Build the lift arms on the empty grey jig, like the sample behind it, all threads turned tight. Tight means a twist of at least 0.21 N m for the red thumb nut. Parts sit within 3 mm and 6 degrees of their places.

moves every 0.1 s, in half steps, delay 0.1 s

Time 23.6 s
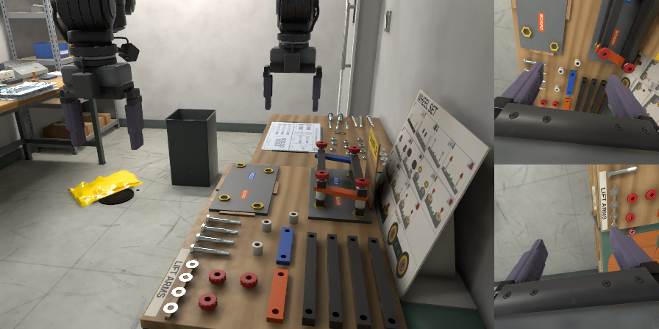C522 R441555403500600500599500483094e423493491 L524555463500600500599500483094e535511553

hold
R502502514
R506508538500498500500
R511514567500494500500
R516516587500492500500
R518518599500494500500
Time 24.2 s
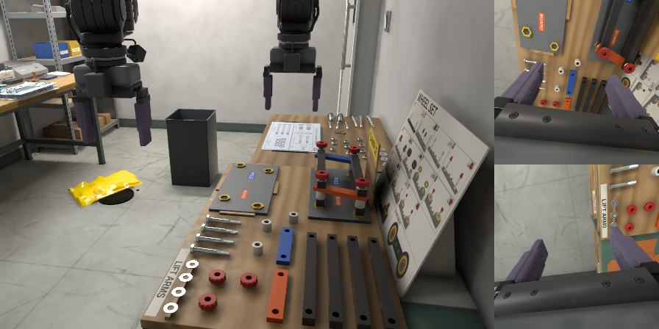C522 R443557416500600500599500487094e421503504 L524555463500600500599500483094e535511553

R518520603500494500500
R518520603502492501500
R518520603502492501500
R519520602501492498500
R518520603501492498500
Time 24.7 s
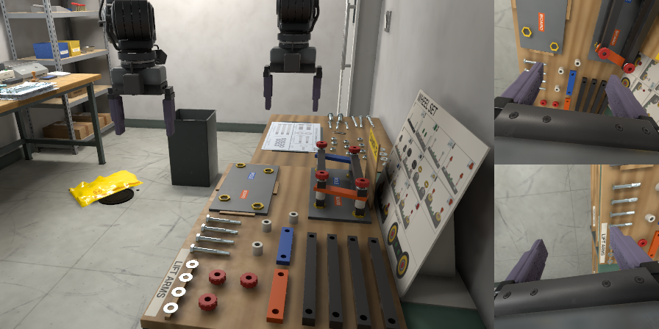C522 R448562441500600499600500493094e416512523 L524555463500600500599500483094e535511553

R518520603502492501500
R518520603502492501500
R518518603500492500500
R518518603500494500500
R519520602500494500500
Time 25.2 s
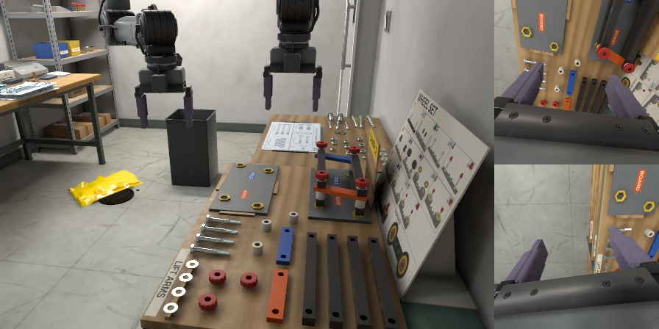C522 R453567470500600499600500500094e407515546 L524555463500600500599500483094e535511553

R519520602503492499500
R519518602503492499500
R518518603500492500500
R516520602500492500500
R516520602500492500500
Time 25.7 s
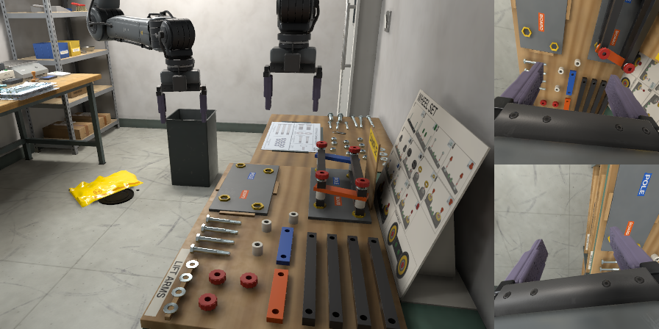C522 R458572499500600500600500507094e394513560 L524555463500600500599500483094e535511553

R519518600500492500500
R518516594501494498500
R514514579501494498500
R510510560
R506506534502498501500
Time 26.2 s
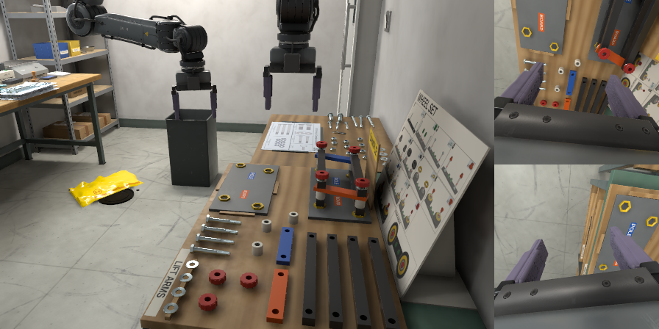C522 R462577523500600499599500514094e380509559 L524555464500600500599500483094e535511553

R505502513
hold
hold
hold
R500500500 B500500502
B501499507
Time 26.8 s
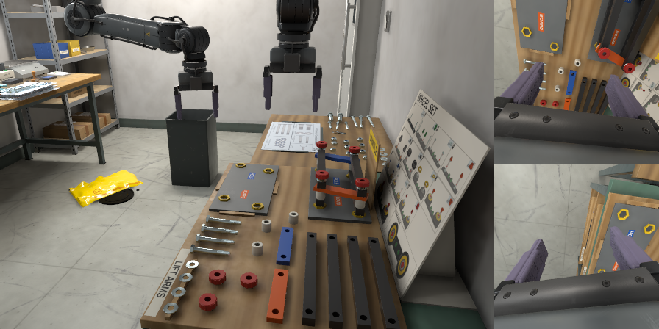C522 R463577526500600500599500514094e379509557 L524555463500600500599500483094e535511553

B502498513
B504498520
B505498528
B506497534
B506496540
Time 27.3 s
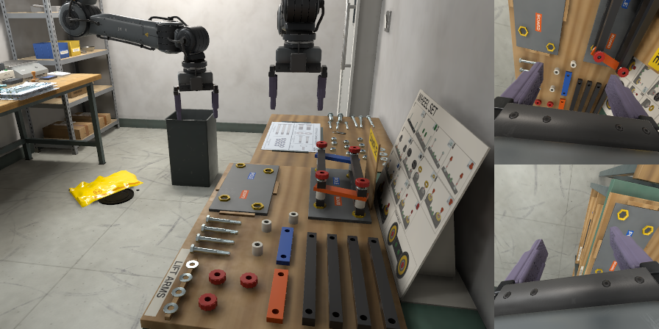C522 R463577524500600500598500522094e377509547 L529555466500600500600500491094e533511556

B507495546
B508494552
B510494557
B511494561
B511494566
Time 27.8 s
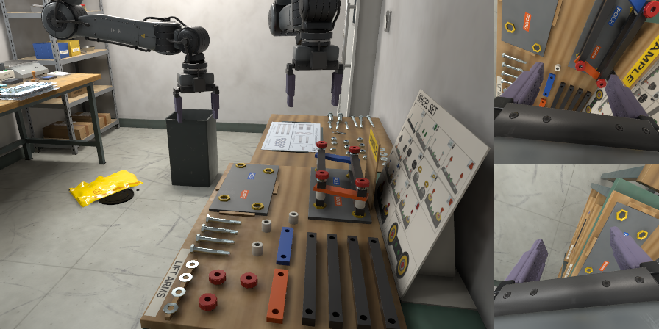C522 R464577519500600500593500538094e375509529 L539555473500600500600500508094e528511562

B511493570
B512493574
B513493577
B513492579
B513492581
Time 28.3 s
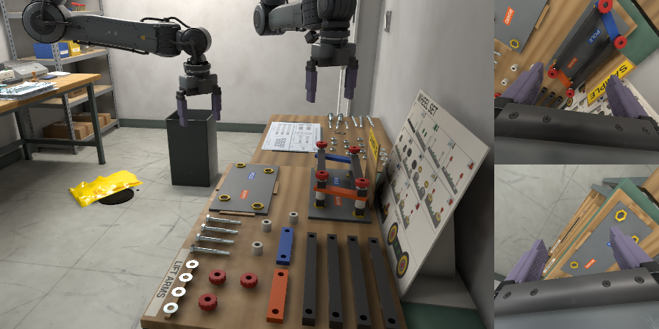C522 R467577512500600500579500561094e379509498 L551555488500600500594500534094e517511571

B514492583
B514492583
B514492583
B514492583
B514492583
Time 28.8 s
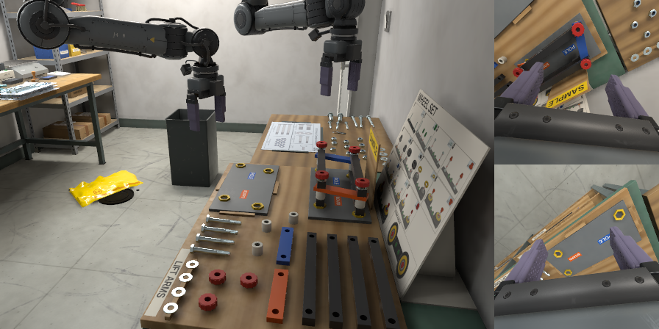C522 R473577505500600500556500583094e394509464 L561555508500600500579500562094e502511576

B514493581
B513493578
B513493576
B512493573
B511493570
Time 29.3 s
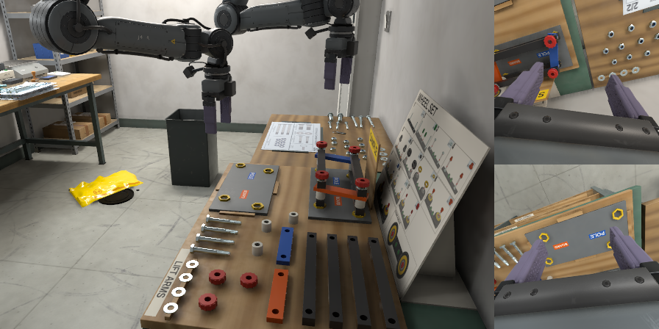C522 R481577500500600500528500596094e418509437 L563555530500600500556500583094e487511577

B511493566
B510494561
B509494556
B508495551
B508496545
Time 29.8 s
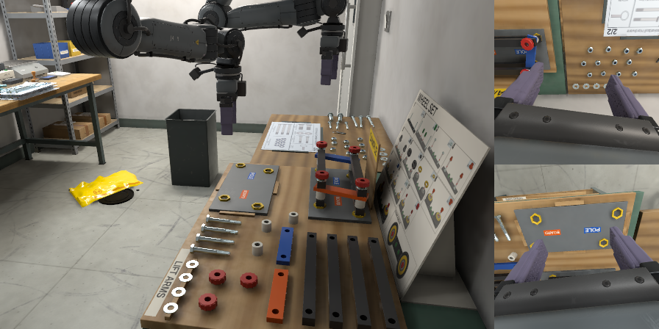C522 R488577498500600500502500600094e446509420 L560555549500600500532500595094e473511573

B507496539
B505496532
B504497526
B503498520
B502499513
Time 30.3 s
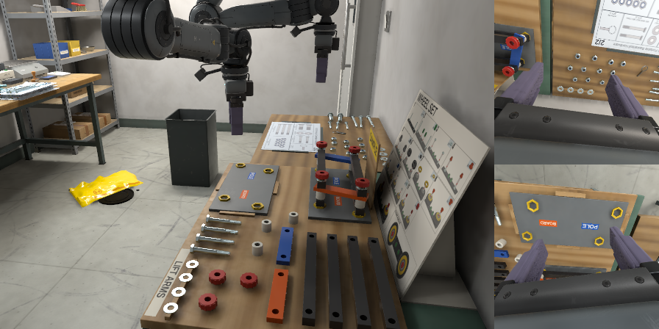C522 R492577498500600500490500599094e457509416 L557555557500600500521500598094e468511571

B501500506
hold
hold
hold
hold
R500504500 L500504500
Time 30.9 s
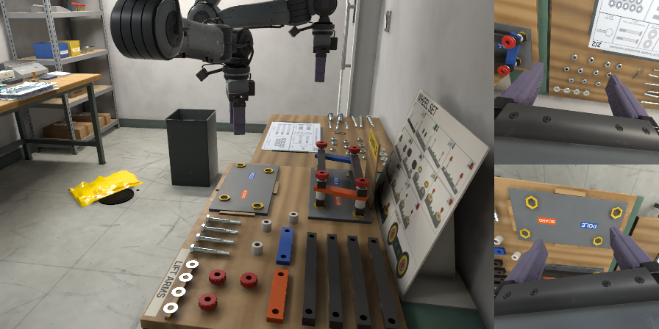C522 R492577498500600500487500599094e460509415 L556555559500600500518500598094e467511571

R500512500e500512500 L500512500e500512500
R500514500e500516500 L500514500e500518500
L500508500
hold
L500500500
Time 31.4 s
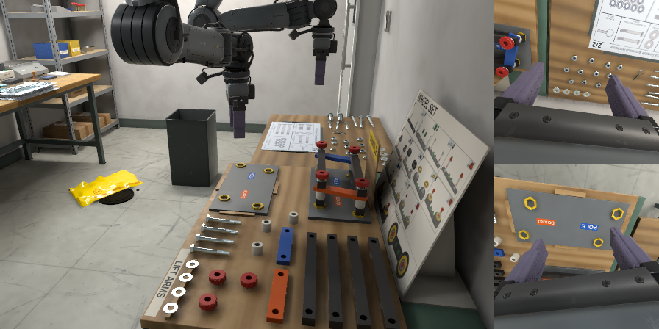C522 R492579498500600500487500599094e460511415 L556558559500600500518500598094e467513571

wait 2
E494500
E478500
E453501
E423501
E395502
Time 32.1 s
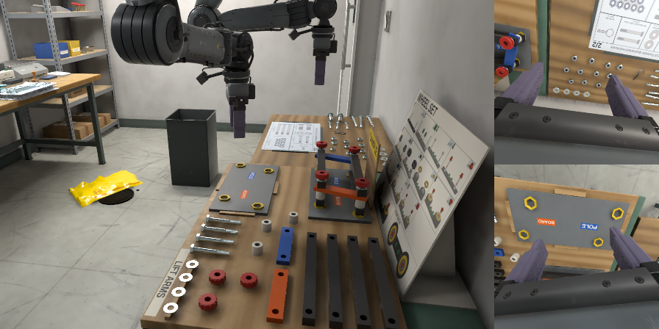C522 R492579498500600500487500599094e460511415 L556558559500600500518500598094e467513571

E371502
E353502
E340503
E335503
E336503
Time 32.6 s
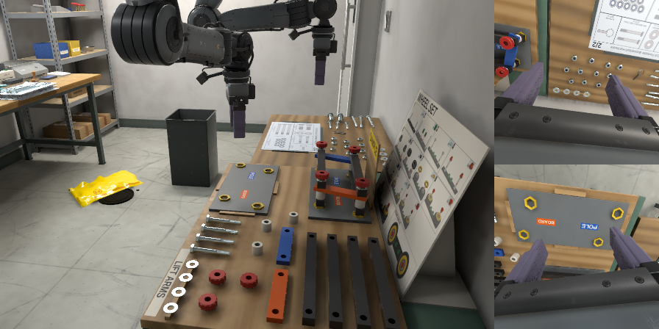C522 R492579498500600500487500599094e460511415 L556558559500600500518500598094e467513571

E345502
E360502
E382502
E408502
E439501
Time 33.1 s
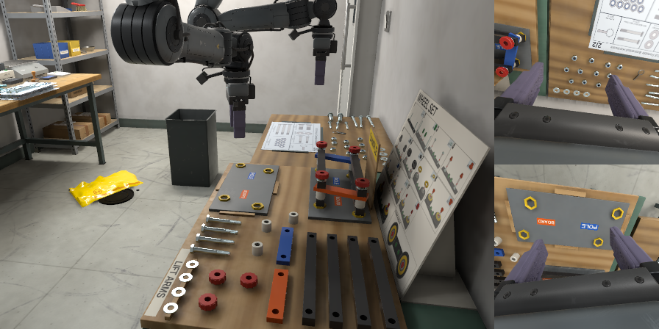C522 R492579498500600500487500599094e460511415 L556558559500600500518500598094e467513571

hold
hold
hold
hold
hold
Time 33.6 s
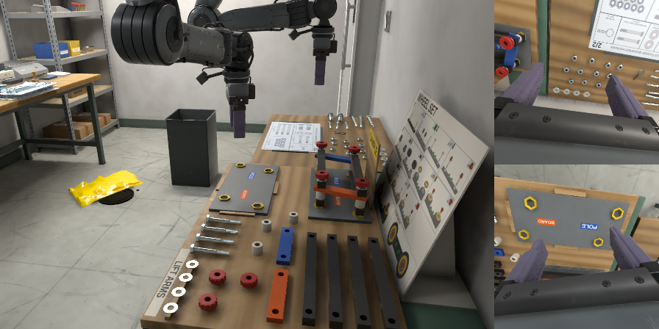C522 R492579498500600500487500599094e460511415 L556558559500600500518500598094e467513571

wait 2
R497510481499504504460
R495522460501506506460
R491532439500510510460
R492538425500512512500
R491540417501512515460
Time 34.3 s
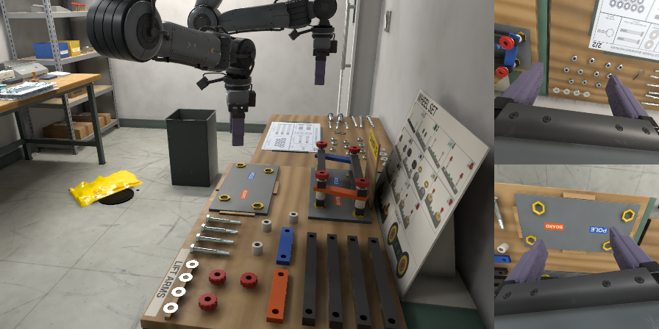C522 R492583490495600500492499600087e448508416 L556558558500600500518500598094e467513571

R490542413499514514460
R491544411499514514468
R494544411499514514500
R491544411499514514500
R491542411497514514500
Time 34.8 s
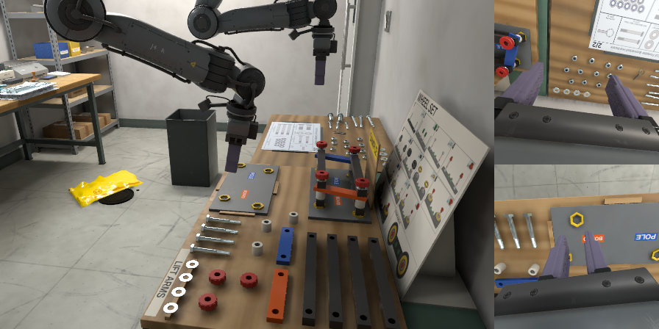C522 R489595467481598503505498600026e423502436 L556558559500600500518500598094e467513571

R492540415497514514500
R492536425500512512500
R494528444500510510500
R495518460499506506500
R498510479
